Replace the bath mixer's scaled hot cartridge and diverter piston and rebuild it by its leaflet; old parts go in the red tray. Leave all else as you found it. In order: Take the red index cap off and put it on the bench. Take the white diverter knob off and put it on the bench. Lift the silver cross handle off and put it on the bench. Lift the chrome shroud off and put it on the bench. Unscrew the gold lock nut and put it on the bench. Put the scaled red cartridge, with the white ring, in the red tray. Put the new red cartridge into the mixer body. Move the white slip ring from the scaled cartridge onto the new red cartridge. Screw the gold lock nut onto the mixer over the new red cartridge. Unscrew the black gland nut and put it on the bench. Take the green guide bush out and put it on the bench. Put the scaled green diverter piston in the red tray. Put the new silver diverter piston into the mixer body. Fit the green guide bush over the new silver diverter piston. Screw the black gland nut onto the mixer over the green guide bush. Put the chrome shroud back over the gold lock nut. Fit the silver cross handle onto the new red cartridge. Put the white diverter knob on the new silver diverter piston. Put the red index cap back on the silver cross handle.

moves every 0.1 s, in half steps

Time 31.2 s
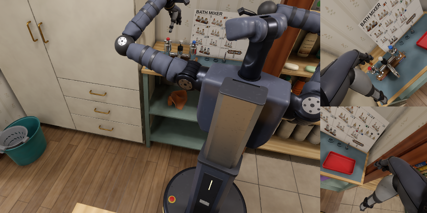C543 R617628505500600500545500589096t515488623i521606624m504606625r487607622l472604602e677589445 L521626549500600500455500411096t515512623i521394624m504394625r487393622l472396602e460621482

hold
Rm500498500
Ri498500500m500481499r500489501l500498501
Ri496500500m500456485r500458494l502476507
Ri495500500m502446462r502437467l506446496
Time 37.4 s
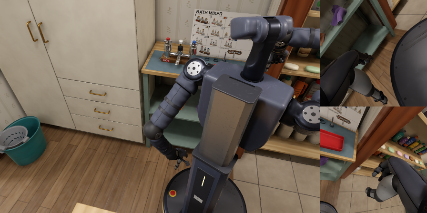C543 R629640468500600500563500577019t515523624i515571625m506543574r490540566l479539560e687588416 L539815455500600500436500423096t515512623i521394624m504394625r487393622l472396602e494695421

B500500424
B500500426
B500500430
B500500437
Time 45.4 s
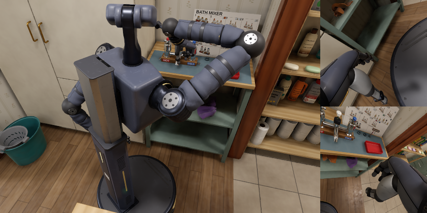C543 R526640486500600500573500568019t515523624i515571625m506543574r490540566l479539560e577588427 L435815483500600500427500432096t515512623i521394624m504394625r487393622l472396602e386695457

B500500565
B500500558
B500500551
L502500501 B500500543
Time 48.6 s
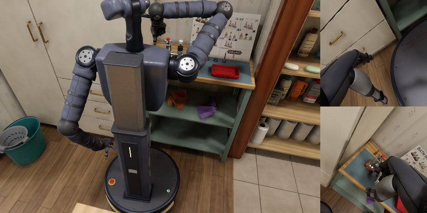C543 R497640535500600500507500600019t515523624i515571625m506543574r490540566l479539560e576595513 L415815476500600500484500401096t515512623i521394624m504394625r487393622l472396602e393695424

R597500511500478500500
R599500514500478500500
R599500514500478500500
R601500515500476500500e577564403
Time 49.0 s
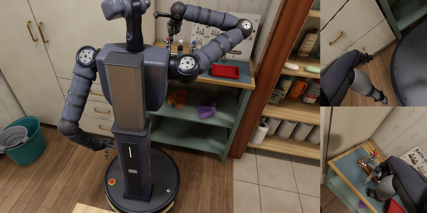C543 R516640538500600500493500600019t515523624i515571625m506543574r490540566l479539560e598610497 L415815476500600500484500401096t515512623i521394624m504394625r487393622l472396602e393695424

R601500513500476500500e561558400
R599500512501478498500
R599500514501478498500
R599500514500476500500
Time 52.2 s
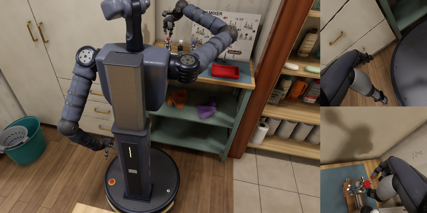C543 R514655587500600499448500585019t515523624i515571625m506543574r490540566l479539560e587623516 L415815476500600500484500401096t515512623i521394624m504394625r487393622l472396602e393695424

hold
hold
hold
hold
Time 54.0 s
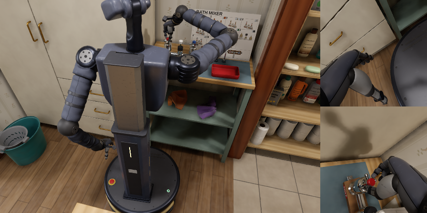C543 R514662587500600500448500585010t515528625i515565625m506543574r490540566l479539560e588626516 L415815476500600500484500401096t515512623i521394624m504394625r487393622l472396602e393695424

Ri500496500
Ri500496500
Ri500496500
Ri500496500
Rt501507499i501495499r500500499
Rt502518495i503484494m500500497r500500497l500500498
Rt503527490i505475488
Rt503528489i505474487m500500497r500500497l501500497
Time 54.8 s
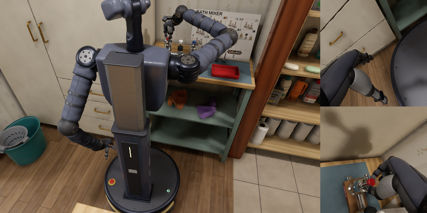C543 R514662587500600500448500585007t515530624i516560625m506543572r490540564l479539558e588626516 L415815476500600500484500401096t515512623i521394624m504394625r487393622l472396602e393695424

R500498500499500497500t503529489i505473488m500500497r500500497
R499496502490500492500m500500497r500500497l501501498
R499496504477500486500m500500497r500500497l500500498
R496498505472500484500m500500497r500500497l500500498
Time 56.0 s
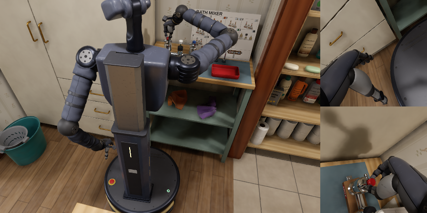C543 R514661587500600501448500585006t514531624i516560625m506545563r490541557l478541551e588626516 L415815476500600500484500401096t515512623i521394624m504394625r487393622l472396602e393695424

hold
Rt503522492i503479491
R500498500t501508498i501493498
R500496500t500499500i501501500r500499501
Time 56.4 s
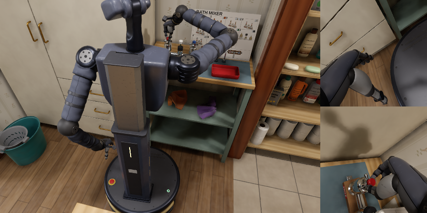C543 R514661587500600500448500585007t515530624i515561625m506545563r490542556l478542551e588626516 L415815476500600500484500401096t515512623i521394624m504394625r487393622l472396602e393695424

R500488500e498486499
R501480498
R500468494
R498464487t501502500i499499500m500499511r500499509l501498509
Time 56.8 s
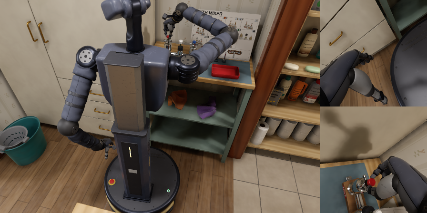C543 R514657587500600500448500585010t514528624i516562625m506545563r490541557l478541551e588624515 L415815476500600500484500401096t515512623i521394624m504394625r487393622l472396602e393695424

R496482469t501507499i500495499m500499510r500499508l501498508
R492508449502500501500t501512497i501490497m500500504r500501503l500499503
R491538432503500499500t501512497i502488496m500500497r500500497l500500498
R490558423503500499500t500508498i501491497r500500497
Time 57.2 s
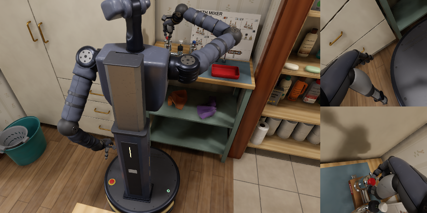C543 R513658577500600502448499585007t515531624i516562625m507544570r490540563l479539557e592624511 L415815476500600500484500401096t515512623i521394624m504394625r487393622l472396602e393695424

R490572429503500499500t500507498i500493498m500500497r500500497l501501498
R492580442503500499500m500500497r500500497l501501498e520526477
R494586462t501507498i501494498m500500497l500501498
R496586475m500500497r500501498l500500498
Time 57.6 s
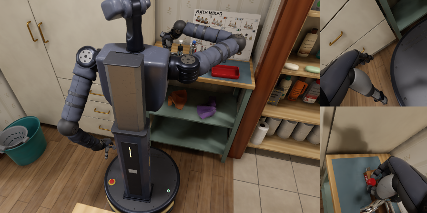C543 R512675564501600504448497585007t514530624i515562625m507543566r490540559l479540554e597630507 L415815476500600500484500401096t515512623i521394624m504394625r487393622l472396602e393695424

R498588487m500501498l500501498
R499584496t501509498i502490497r500501499
R501574498t501512497i502487496m500501499r499501498l500501499
R500558500t501513497i502486496
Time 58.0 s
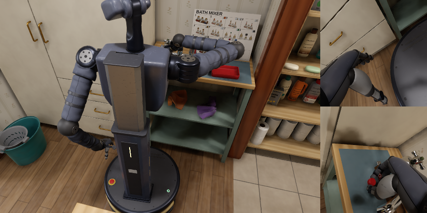C543 R511692562501600503448498585007t514530624i516561625m507545564r490541558l479541552e597640506 L415815476500600500484500401096t515512623i521394624m504394625r487393622l472396602e393695424

R500540500t501513496r500501499l500500499
R500524500i501489496m500500499r500501499
R500510500t501509497i501491497
R500504500t501507498i501493498
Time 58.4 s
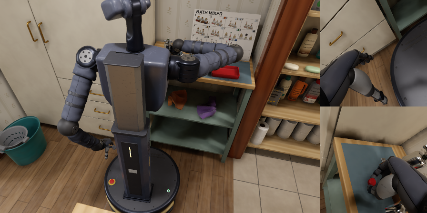C543 R511698562501600504448497585007t514531624i515561625m507545563r490543556l478542551e597643506 L415815476500600500484500401096t515512623i521394624m504394625r487393622l472396602e393695424

hold
Rt502510498i502489497
Rt501508498i501492497
Rt500503499i500497499
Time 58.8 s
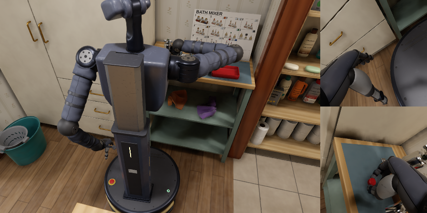C543 R511698562501600504448497585007t514531624i516562625m507545563r490543556l478541551e597643506 L415815476500600500484500401096t515512623i521394624m504394625r487393622l472396602e393695424

Rt500499500i500501500
Rt500498500i500502500
Rt500496500i500503500
Rt500495500i500504500
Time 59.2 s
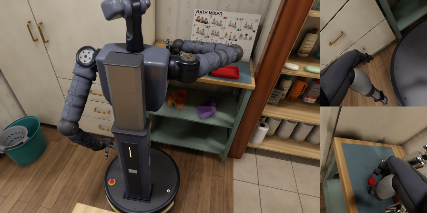C543 R511698562501600504448497585010t514530623i516565625m507545563r490543556l478541551e597643506 L415815476500600500484500401096t515512623i521394624m504394625r487393622l472396602e393695424

Rt501492501i500507500m500499505r500500503l500500503
Rt501491501i499507500m500498507r500499504l500499503
Rt501491501i499504500m500498507r500498507l501498506
Rt502492501i499500500m499500506
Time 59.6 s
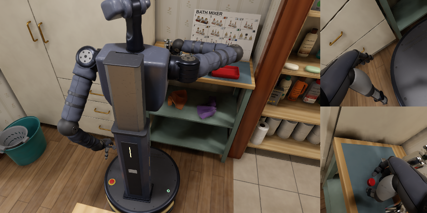C543 R511698563501600504448498585019t514524624i515572625m507543569r490541561l478540555e597643506 L415815476500600500484500401096t515512623i521394624m504394625r487393622l472396602e393695424

R501500498t501493501i500499500r500501503l500500503
R501492498r500500502l500500502e503490499
R500478500t501496501m500501502r500500502e502480501
R500454500t500503500
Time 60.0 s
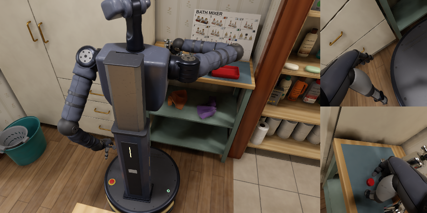C543 R511696562501600503448498585025t515517625i515572625m506543573r490541565l478539559e597641506 L415815476500600500484500401096t515512623i521394624m504394625r487393622l472396602e393695424

R500434500t500505500r500499501l500500501
R501416503
R504406506t500501500i500501500
R516406514
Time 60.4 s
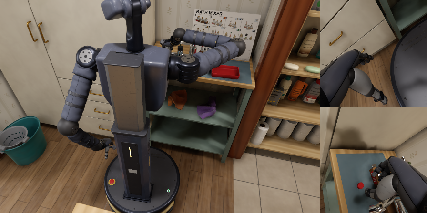C543 R512680563501600504448497585021t516521625i515572625m506544574r490540566l478539560e597633506 L415815476500600500484500401096t515512623i521394624m504394625r487393622l472396602e393695424

R530412523e507456485
R545424536497500501500
R556436546
R566450554496500501500
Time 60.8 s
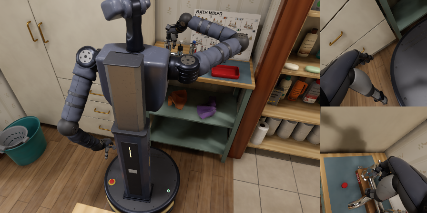C543 R519664569501600503448498585022t516521625i515573625m506544574r490540566l478539560e599626503 L415815476500600500484500401096t515512623i521394624m504394625r487393622l472396602e393695424

R570462555496500501500
R559474549
R546488539
R528514522498500499500
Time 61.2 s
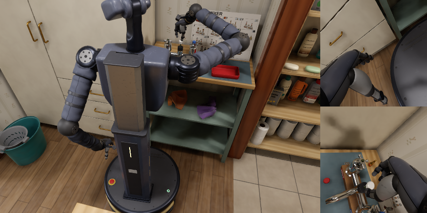C543 R532657580500600501448499585022t516521625i515573625m506544574r490540566l478539560e599626503 L415815476500600500484500401096t515512623i521394624m504394625r487393622l472396602e393695424

R513534511
R505536504500500500500
R502526501
R500514500
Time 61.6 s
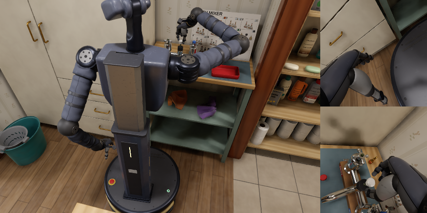C543 R535663582500600500448500585022t516521625i515573625m506544574r490540566l478539560e600629502 L415815476500600500484500401096t515512623i521394624m504394625r487393622l472396602e393695424

hold
hold
hold
R500498500
Rt500505500i500496500
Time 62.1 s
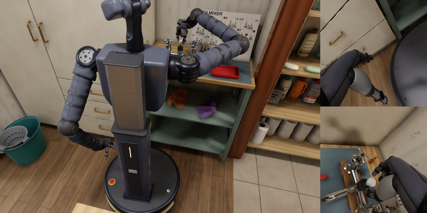C543 R535664582500600500448500585022t516521625i515573625m506544574r490540566l478539560e600629502 L415815476500600500484500401096t515512623i521394624m504394625r487393622l472396602e393695424

R498498499t500506500i500495500
Rt500506500i500495500
Rt500505500i500495500
Rt500501500i500495500
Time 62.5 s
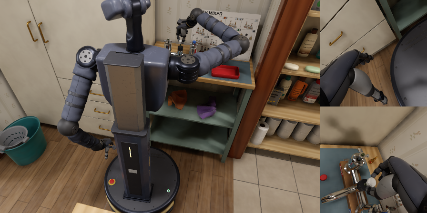C543 R535664582500600500448500585014t516527625i515567625m506544574r490540566l478539560e600629502 L415815476500600500484500401096t515512623i521394624m504394625r487393622l472396602e393695424

Rt499500499i500495500
Ri500495500
Rt500508498i500494498
Rt501519495i502485495m500500497r500501498l501500498
Rt502522494i503483494r500500497
R502498501498500499500i503482494m500500497r500500497l501500497
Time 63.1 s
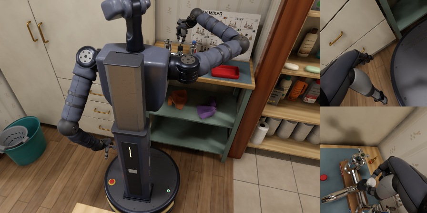C543 R535664582500600500448500585010t515529624i515563625m506544572r490540564l479540558e600629502 L415815476500600500484500401096t515512623i521394624m504394625r487393622l472396602e393695424

R499496502491500495500t502521493i503481493m500500497r500500497e489484515
R498494506483500488500m500500497r500500497l500500498
R496492505477500486500t502524492i504477491m500500497r500500497l500500498
R497498503477500486500t502524491i504476490m500500497r500500497l500500498
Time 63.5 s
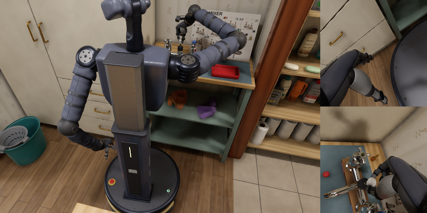C543 R535663582507599489448513585009t516529624i515563625m506544569r490540561l479540555e595625508 L415815476500600500484500401096t515512623i521394624m504394625r487393622l472396602e393695424

R500498500495500496500t502525491m500500497r500501497l500501498
R503498497514500509500i505475490m500500497l500501498
R504498493525500515500t502526490i505475489m500500497r500501498l500501498
R504500493523500514500i503474489m500500497l500501498
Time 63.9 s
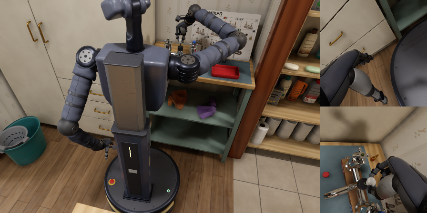C543 R535662582504600494448507585007t512531624i523562626m506544565r490541558l478541552e597627505 L415815476500600500484500401096t515512623i521394624m504394625r487393622l472396602e393695424

R501500496514500509500t507526490i498474487m500501498r499501499
R500500500t508528489i503472487
Rt506531487i506471486r500501499
Rt505532487r500502499
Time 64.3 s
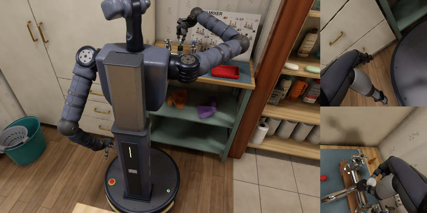C543 R535662582500600500448500585009t516529624i515562625m506545563r490542557l478542551e600628502 L415815476500600500484500401096t515512623i521394624m504394625r487393622l472396602e393695424

Rt503530488i505472488
R500498500t502526490i504476490
R500496500t501523492i503479492
R500488500t501520493i503481493
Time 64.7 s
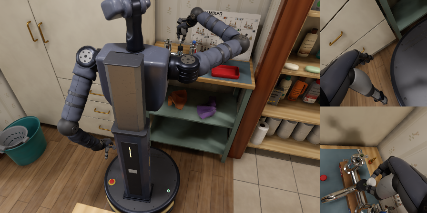C543 R535662582500600500448500585009t517529624i515562625m506545563r490543556l478542551e600628502 L415815476500600500484500401096t515512623i521394624m504394625r487393622l472396602e393695424

R500482500t501519494i503483494
R501476496t501518495i503484495
R502476488500502500500t501516496i503484495
R509494472500512500500i502485495
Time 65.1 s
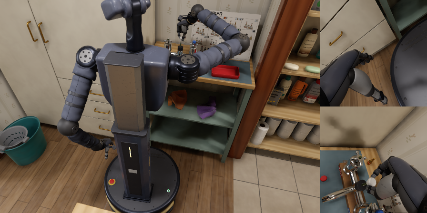C543 R535658581500600500448500586010t516529624i516563625m506545563r490543556l478542551e600627502 L415815476500600500484500401096t515512623i521394624m504394625r487393622l472396602e393695424

R517518455501520498500
R523540436499526497500t501515495i502486495e529504444
R525552424498532499500
R525558426498534499500
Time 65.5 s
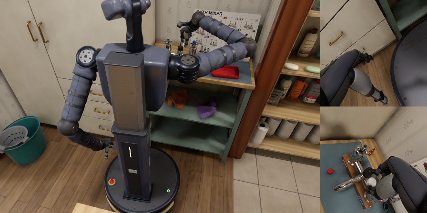C543 R540665569501600500466500594010t516529624i515563625m506545563r490543556l478542551e606628490 L415815476500600500484500401096t515512623i521394624m504394625r487393622l472396602e393695424

R522564434499532497500t501514496
R518570447499524497500
R513574460498516499500
R509578472498508499500
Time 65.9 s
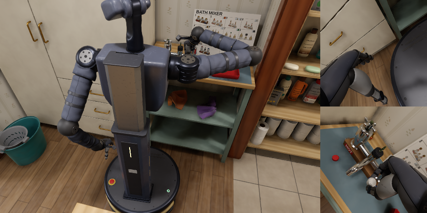C543 R544680557501600499484501599010t516529624i515563625m506545563r490543556l478542551e610633481 L415815476500600500484500401096t515512623i521394624m504394625r487393622l472396602e393695424

R506578483
R503570492
R501554498
R500536500e499504504
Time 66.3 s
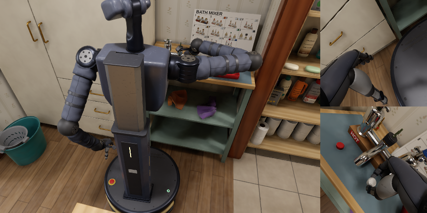C543 R545693554502600498485502599010t516529624i515563625m506545563r490543556l478542551e610638479 L415815476500600500484500401096t515512623i521394624m504394625r487393622l472396602e393695424

R500522500
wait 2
R500502500
hold
Rt500511497i502490497
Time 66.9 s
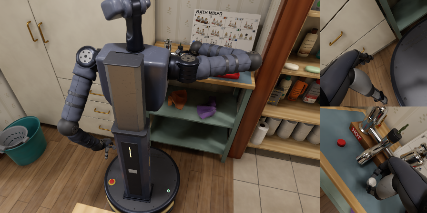C543 R545697554502600499485502599010t516529624i515563625m506545563r490543556l478542551e610638479 L415815476500600500484500401096t515512623i521394624m504394625r487393622l472396602e393695424

Rt500504499i500496499
Rt500499500i500501500
Rt500498500i500502500
Rt500497500i500503500
